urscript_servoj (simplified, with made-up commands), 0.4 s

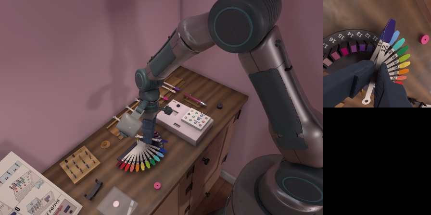R joints -5 30 111 25 49 -41, 502 118 82, -15 31 -94, -42 84 34, 7. Torso joints 217. Camera 112 413 768, 49 -48 -73, -74 -67 -6
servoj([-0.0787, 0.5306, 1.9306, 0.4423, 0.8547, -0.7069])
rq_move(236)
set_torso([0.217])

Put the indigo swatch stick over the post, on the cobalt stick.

servoj([-0.0811, 0.5351, 1.9289, 0.4315, 0.8484, -0.7060])
rq_move(242)
